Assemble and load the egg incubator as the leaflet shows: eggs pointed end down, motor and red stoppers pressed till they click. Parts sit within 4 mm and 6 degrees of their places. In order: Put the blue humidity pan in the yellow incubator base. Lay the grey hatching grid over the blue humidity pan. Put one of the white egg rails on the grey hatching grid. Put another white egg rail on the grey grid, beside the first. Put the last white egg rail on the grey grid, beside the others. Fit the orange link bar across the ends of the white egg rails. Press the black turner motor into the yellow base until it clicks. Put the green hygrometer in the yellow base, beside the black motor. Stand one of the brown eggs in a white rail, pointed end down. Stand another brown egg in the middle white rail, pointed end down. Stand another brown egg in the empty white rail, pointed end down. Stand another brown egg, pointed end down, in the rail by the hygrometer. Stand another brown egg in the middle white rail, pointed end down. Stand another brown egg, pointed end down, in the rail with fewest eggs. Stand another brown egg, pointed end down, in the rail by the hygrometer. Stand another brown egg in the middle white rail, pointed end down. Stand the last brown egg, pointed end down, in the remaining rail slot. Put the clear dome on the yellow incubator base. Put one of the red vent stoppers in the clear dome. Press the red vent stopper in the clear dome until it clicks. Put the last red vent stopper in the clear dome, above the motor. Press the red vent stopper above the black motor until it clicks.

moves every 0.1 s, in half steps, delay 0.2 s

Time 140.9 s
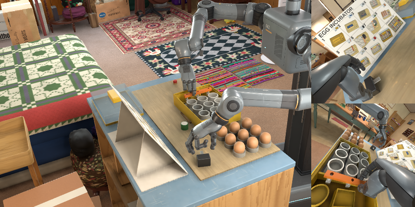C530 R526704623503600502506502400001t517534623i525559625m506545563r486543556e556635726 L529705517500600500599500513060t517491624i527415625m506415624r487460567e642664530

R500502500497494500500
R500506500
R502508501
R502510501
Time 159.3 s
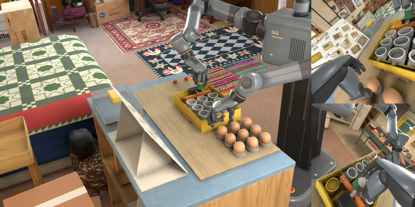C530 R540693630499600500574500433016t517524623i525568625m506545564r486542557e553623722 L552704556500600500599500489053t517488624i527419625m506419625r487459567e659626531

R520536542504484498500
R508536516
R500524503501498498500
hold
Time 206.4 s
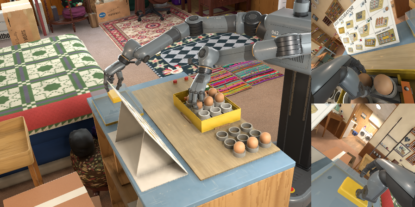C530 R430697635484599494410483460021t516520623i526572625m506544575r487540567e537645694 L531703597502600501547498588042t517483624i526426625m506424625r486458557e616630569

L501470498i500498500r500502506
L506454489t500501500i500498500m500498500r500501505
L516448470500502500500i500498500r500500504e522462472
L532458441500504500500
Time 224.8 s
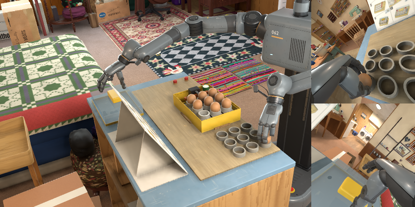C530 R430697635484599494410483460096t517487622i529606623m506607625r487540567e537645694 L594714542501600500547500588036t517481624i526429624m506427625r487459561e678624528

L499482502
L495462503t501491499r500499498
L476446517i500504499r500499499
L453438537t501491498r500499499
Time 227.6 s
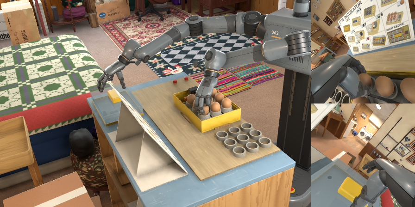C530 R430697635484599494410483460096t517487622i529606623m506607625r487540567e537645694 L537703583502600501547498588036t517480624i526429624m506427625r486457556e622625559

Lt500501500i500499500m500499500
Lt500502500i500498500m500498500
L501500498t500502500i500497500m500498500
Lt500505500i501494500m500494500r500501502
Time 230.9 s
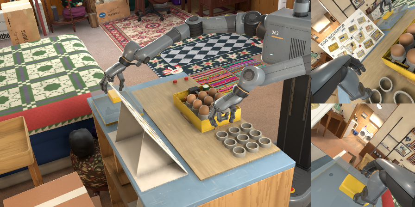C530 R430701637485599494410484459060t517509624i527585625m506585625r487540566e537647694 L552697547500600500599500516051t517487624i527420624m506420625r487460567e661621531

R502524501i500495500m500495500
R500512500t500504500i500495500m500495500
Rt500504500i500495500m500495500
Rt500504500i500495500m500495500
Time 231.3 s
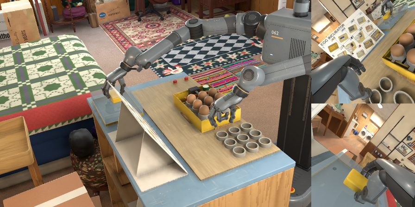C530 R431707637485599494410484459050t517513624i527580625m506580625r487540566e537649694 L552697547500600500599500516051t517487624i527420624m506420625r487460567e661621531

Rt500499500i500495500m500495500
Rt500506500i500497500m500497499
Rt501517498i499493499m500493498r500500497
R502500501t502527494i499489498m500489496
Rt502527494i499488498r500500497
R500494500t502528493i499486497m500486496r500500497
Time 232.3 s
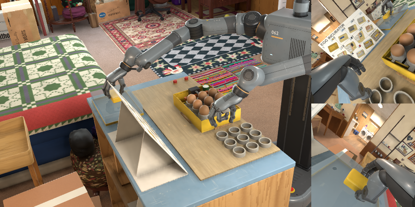C530 R431705637485599494410484459043t516516624i526575625m506575625r487540561e537648694 L552697547500600500599500516051t517487624i527420624m506420625r487460567e661621531

R503440500
R501460498t503528493r500501498
hold
R502492501
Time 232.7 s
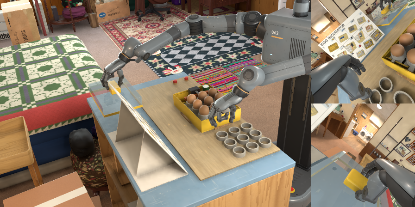C530 R431693637485599494410484459043t516516624i526575625m506575625r487540559e538644696 L552697547500600500599500516051t517487624i527420624m506420625r487460567e661621531

Rr500501499
hold
hold
hold
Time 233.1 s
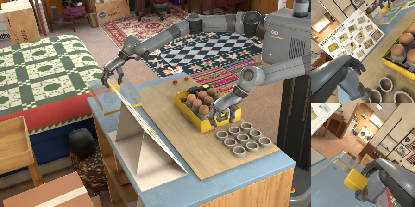C530 R431692637485599494410484459043t516516624i526575625m506575625r487542557e538643696 L552697547500600500599500516051t517487624i527420624m506420625r487460567e661621531

hold
hold
R503494500 B498500500
B489500500
B474500499
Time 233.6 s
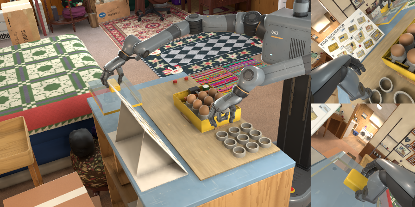C530 R431692637485599494410484459043t516516624i526575625m506575625r487542557e538643696 L552697547500600500599500516051t517487624i527420624m506420625r487460567e662621531

R508490503499500502500 B459500496
R510484510 B449501491
B445501490
B448502492
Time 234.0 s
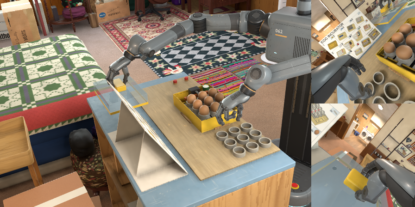C530 R442692644485599494411484458043t516516624i526575625m506575625r487542557e549643706 L565698556501600501599499517051t517487624i527420624m506420625r487460567e675620542

B457502494
B472501497
B488501500
hold
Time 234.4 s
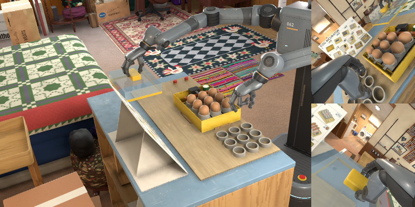C530 R456691662484599493410483459042t516516624i526575625m506575625r487542557e563643720 L578696572500600500599500515051t517487624i527420624m506420625r487460567e686621555

hold
hold
Rt504528493r500501500
hold
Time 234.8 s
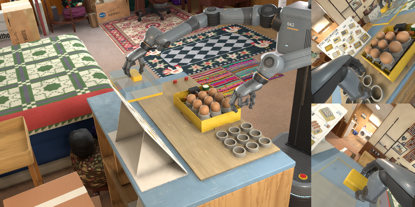C530 R456692662485599494410484459042t516516624i526575625m506575625r487542557e563643720 L577697572500600500599500515051t517487624i527420624m506420625r487460567e686621555

hold
hold
hold
hold
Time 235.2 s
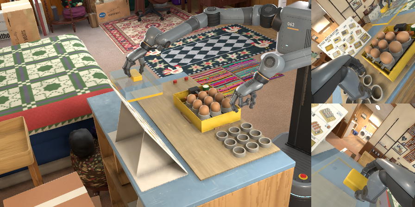C530 R456692661485599494410484459042t517516624i526575625m506575625r486543557e563643720 L578697571500600500599500516051t517487624i527420624m506420625r487460567e687621555

R504478501 B500500500
R510460503
R538450510
R570452515
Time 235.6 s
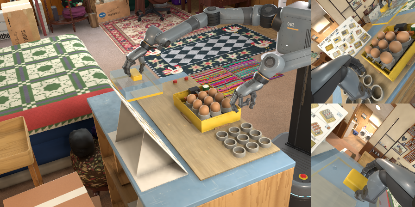C530 R457688661485599494410483459042t517516624i526575625m506575625r486543557e564642721 L578697571500600500599500516051t517487624i527420624m506420625r487460567e687621555

R598458511
R612466500501500498500
R613474470501498496500
R606476441
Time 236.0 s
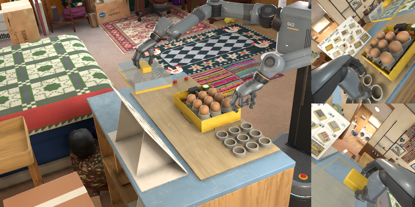C530 R475680663484599494410483459042t517516624i526575625m506575625r486543557e571633738 L578697572500600500599500516051t517487624i527420624m506420625r487460567e687621555

R599478423
R596482418
R596486418502500497500e486500476
R596492418
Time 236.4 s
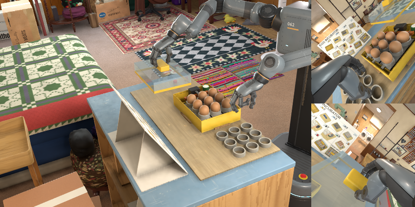C530 R496676648485599494410484459042t517516624i526575625m506575625r486543557e573631740 L578697571500600500599500516051t517487624i527420624m506420625r487460567e687621555

R596494418
R595498419
R595498419500498497500
R596498418
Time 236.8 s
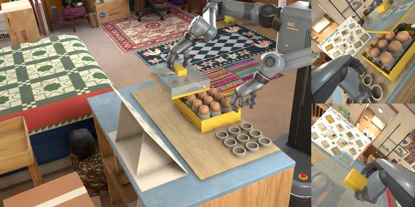C530 R517675630486599495410485459042t517516624i526575625m506575625r486543557e568634733 L578697571500600500599500516051t517487624i527420624m506420625r487460567e687621555

R593498421e476518430
R587504426e480514428
R562524447
R536544470501498498500
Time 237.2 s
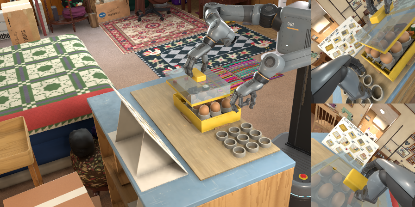C530 R536676613487599494410486458042t517516624i526575625m506575625r486543557e563638718 L578697571500600500599500516051t517487624i527420624m506420625r487460567e687621555

R515548491
R503538500t501528493
R500520503
hold
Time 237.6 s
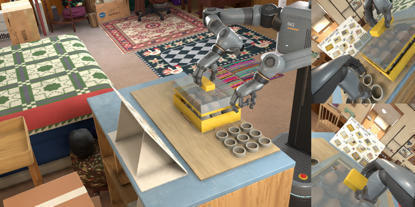C530 R541685609488599495410487458042t517516624i526575625m506575625r486543557e562643714 L578697571500600500599500516051t517487624i527420624m506420625r487460567e687621555

R503496500
hold
R500498500500502500500
R501498498497504498500
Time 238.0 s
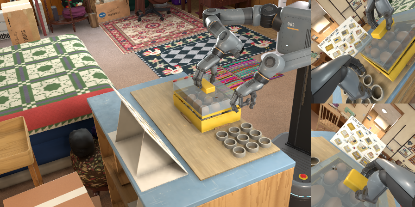C530 R541686609488599495410487458042t516516624i526575625m506575625r486543557e562643714 L578697571500600500599500516051t517487624i527420624m506420625r487460567e687621555

R504496498497504495500
R503498500498502493500
R497500500
R492500504500500497500
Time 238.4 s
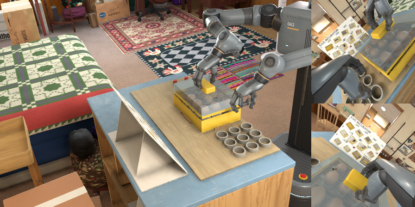C530 R541686609491599493409489460042t516516624i526575625m506575625r486543557e562644714 L578697571500600500599500516051t517487624i527420624m506420625r487460567e687621555

R491498505
R491498505
R495500503500500503500t504527493
R502504501501500506500
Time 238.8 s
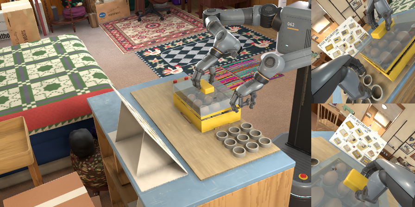C530 R540687609492599493409490460042t516516624i526575625m506575625r486543557e562644715 L578697571500600500599500516051t517487624i527420624m506420625r487460567e687621555

R503506500499500507500
R503506500499500507500
R506506499501500506500
R507506498501502506500
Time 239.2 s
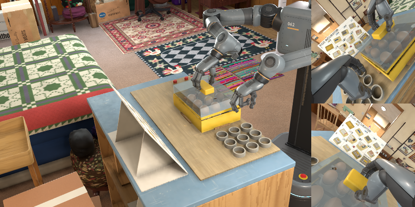C530 R540689609488599493410487459043t517515623i526575624m506575625r486543557e562645715 L578697571500600500599500516051t517487624i527420624m506420625r487460567e687621555

R505504497
R504502498
R503500500
hold
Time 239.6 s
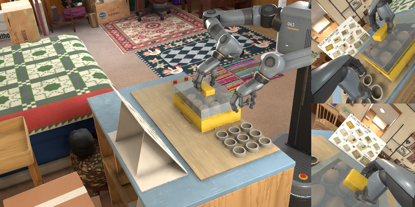C530 R541690609486599494410485460042t516516623i526575624m506575625r486543557e562646714 L578697571500600500599500516051t517487624i527420624m506420625r487460567e687621555

hold
Rt503524495i499489498m500489497
R502502501t501510499i500495499m500495499
Rt500499500i500501500m500501500
Ri500501500
Rt500498500i500501500m500501500
R500498500t500498500i500502500m500502500
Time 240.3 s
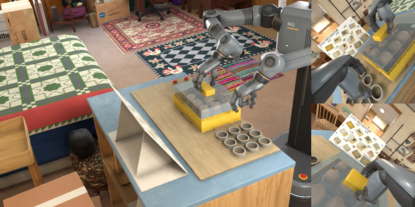C530 R541690609486599494410485460045t516515623i526577625m506577625r486543557e562646714 L578697571500600500599500516051t517487624i527420624m506420625r487460567e687621555

R502482501t500496500i500504500m500504500
R499462504500498500500t501504500i500501500m500499499r500497510e501476508
R489456527501492498500t501506500m500499499
R475462557502486497500i500499500m500499500
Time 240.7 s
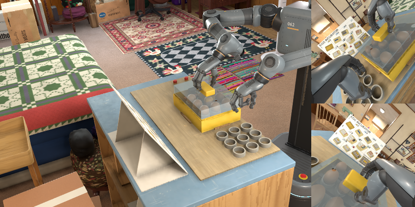C530 R541686609486599494410485460051t516512623i527580625m506579625r487542558e562644714 L578697571500600500599500516051t517487624i527420624m506420625r487460567e687621555

R462478587502478497500t500505500i500501500
R451494607504472495500t500504500i500501500
R450512611504470495500
R450524608504472495500t500503500i500496500m500497500
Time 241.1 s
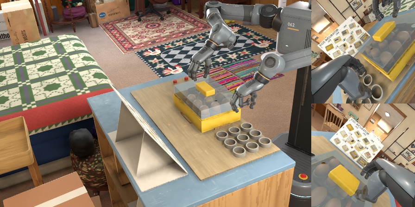C530 R534682626490599494417488446043t517519623i527580625m506578625r487540567e569635734 L578697571500600500599500516051t517487624i527420624m506420625r487460567e687621555

R451532604504472495500t501513497i499491499m500492498r500500498
R451538604504472495500t500501500i500496500m500495500r500500501
R452544602504474495500i500496500m500496500r500500501
R453548601504474495500t500503500i500498500m500498500r500501500
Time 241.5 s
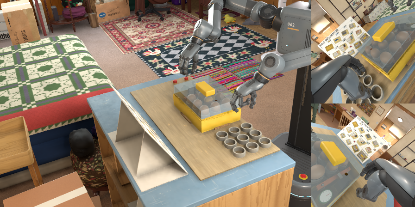C530 R523688650494600496430493429029t518528622i526573624m506573624r487540566e582624750 L578697571500600500599500516051t517487624i527420624m506420625r487460567e687621555

R452552600505474497500t499497500i500499500m500499500r500501500
R452554600507476498500t500503500i500498500m500497500r500500499
R457552593505476497500t499495501i500500501m500500501r500499501
R463548585504478498500
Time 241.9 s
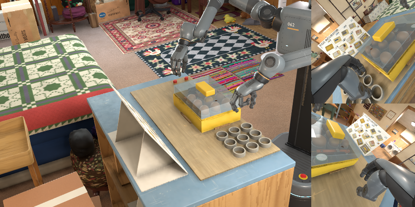C530 R513700672498600498445497417030t517525623i526572624m506571624r487541566e586621753 L578697571500600500599500516051t517487624i527420624m506420625r487460567e687621555

R473534560503482500500
R483522538503488500500m500501500
R494510518503494500500
hold
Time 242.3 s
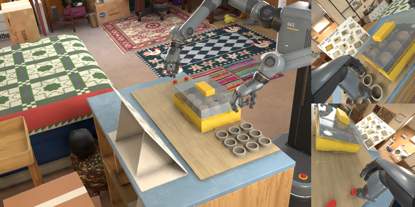C530 R507707686499600500456499410033t516522624i526572625m506571625r487540567e585623752 L578697571500600500599500516051t517487624i527420624m506420625r487460567e687621555

hold
hold
R503510502
R506522505500500497500
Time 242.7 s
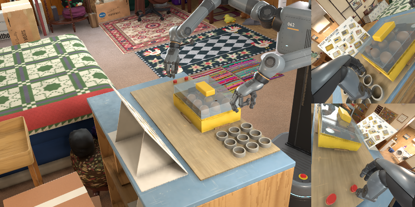C530 R507708687499600501457500410034t516522624i526572625m506572625r487540567e584623752 L578697571500600500599500516051t517487624i527420624m506420625r487460567e687621555

R506534505
R503540502t500504500i500495500m500497500
R502536501t500506500i499493500m500494500
R502526501i499492500
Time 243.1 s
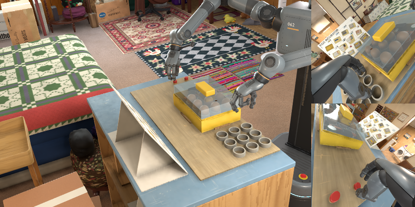C530 R508715688501600500457501410033t516522624i526571625m506571625r487540567e583625751 L578697571500600500599500516051t517487624i527420624m506420625r487460567e687621555

R503514500t500505500i499492500m500494500
Rt500504500i499492500m500494500
Rt500504500i499492499m500494500
Rt500502500m500494500
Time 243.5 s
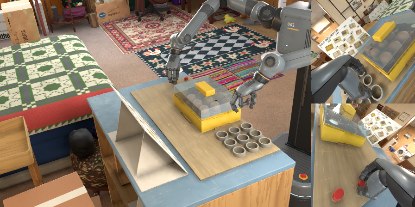C530 R508718688501600500457501410018t516529624i525562626m506564625r487540567e582626751 L578697571500600500599500516051t517487624i527420624m506420625r487460567e687621555

Rt501504499m500498499
Rt501511497i499493498m500496498r500501498
Rt502518494i499490496m500494496r500500497
Rt502520494i499489496m500492496
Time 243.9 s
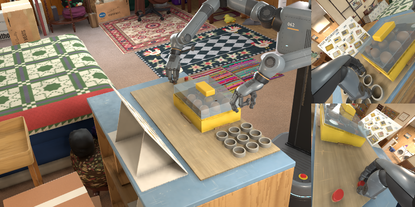C530 R508718687501600500457501410014t516529624i525559625m506561625r487540567e582626751 L578697571500600500599500516051t517487624i527420624m506420625r487460567e687621555

Ri499488496m500491496r500500497
Rr500500497
R499500502r500500497
Rr500500497
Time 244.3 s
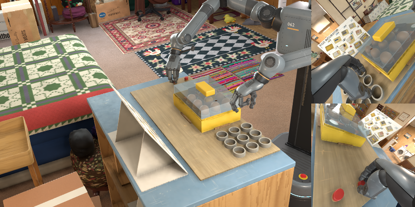C530 R509718687501600500457501410012t516531623i525559625m506561624r487540563e582626751 L578697571500600500599500516051t517487624i527420624m506420625r487460567e687621555

hold
Rr500500497
hold
R499500502
R499490502r500501498
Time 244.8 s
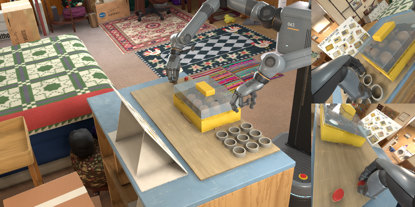C530 R508718688501600500457501410012t516531623i525559625m506561625r487540559e582626751 L578697571500600500599500516051t517487624i527420624m506420625r487460567e687621555

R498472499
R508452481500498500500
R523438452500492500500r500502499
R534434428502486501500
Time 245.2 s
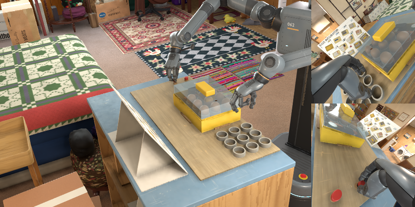C530 R509713686501600500457501410012t516531623i524558625m506561625r487541557e583624752 L578697571500600500599500516051t517487624i527420624m506420625r487460567e687621555

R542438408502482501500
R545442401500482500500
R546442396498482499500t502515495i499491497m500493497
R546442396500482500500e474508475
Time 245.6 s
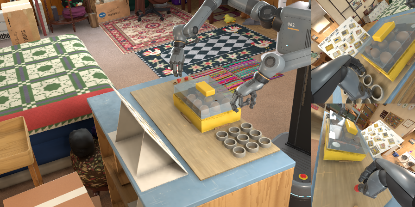C530 R517699668500600501468501405000t517542621i524552623m506553621r486543556e583623751 L578697571500600500599500516051t517487624i527420624m506420625r487460567e687621555

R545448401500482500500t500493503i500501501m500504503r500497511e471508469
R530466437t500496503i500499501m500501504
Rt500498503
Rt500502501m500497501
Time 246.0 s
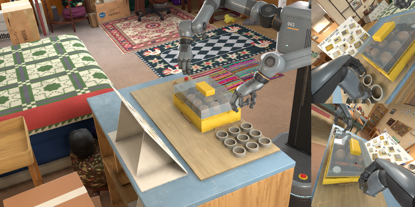C530 R525689648500600501479501402000t517538623i524553624m506555624r487540564e578625745 L578697571500600500599500516051t517487624i527420624m506420625r487460567e687621555

R500500503500500500500t500501500i500502500m500501500
R497502510500502500500t500494500i501510501m500508500
R490508525500504500500t500488500i501513501m500514500
R478516554500510500500t500483500i501515500m500517500
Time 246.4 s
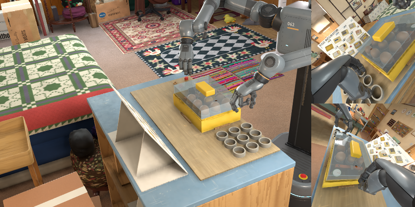C530 R525689649500600501479501402000t517538624i524554625m506555625r487540567e578625746 L578697571500600500599500516051t517487624i527420624m506420625r487460567e687621555

R468522579500514500500i501513499
R461528597498516499500
R459530603498518499500
R459530600500518500500
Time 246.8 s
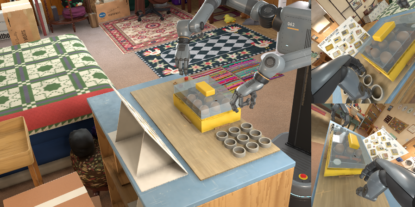C530 R519693665500600501470501405032t517522624i526571625m506572625r487540567e583622751 L578697571500600500599500516051t517487624i527420624m506420625r487460567e687621555

R461528594500516500500
R470522573500512500500
R479514549500508500500
R490508525502506501500
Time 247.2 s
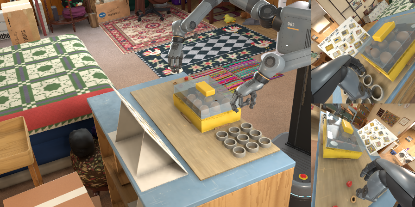C530 R511699684500600500459500409034t516521624i526572625m506572625r487540567e588619754 L578697571500600500599500516051t517487624i527420624m506420625r487460567e687621555

hold
R502498501
hold
Ri500499500
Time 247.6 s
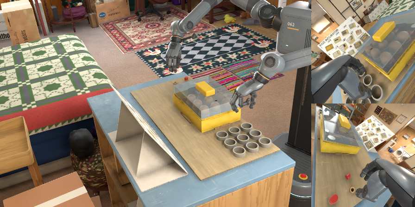C530 R510700688500600500457500410034t516521624i526572625m506572625r487540567e588619754 L578697571500600500599500516051t517487624i527420624m506420625r487460567e687621555

R509506505 L495492491500506500500
R524514511 L489480476500514500500
R542526521500500497500 L482464458500522500500
R559534532t500501500 L476450443500530500500
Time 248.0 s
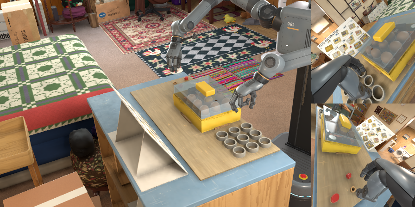C530 R512702689500600500457500410034t516521624i526572625m506572625r487540567e590618755 L577695569500600500599500511051t517487624i527420624m506420625r487460567e686620555

R556534529 L470442435500536500500
R539524521 L468444437498536499500
R521514512 L475456447500530500500
L483468461500524500500
